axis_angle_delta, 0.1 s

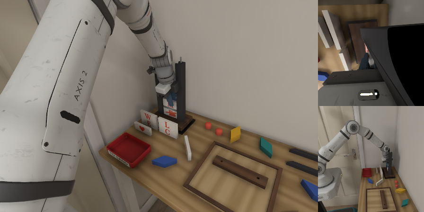R 695 163 111, 23 -3 -97, 97 -10 23, 15. Base. Camera 113 -180 526, 68 49 -54, 54 -84 -8

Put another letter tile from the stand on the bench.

position: 0.3 0.0 3.2; rotation: 0.00 -1.00 0.01 0.8; gripper: 1.2
base: 0.0 0.0 0.0
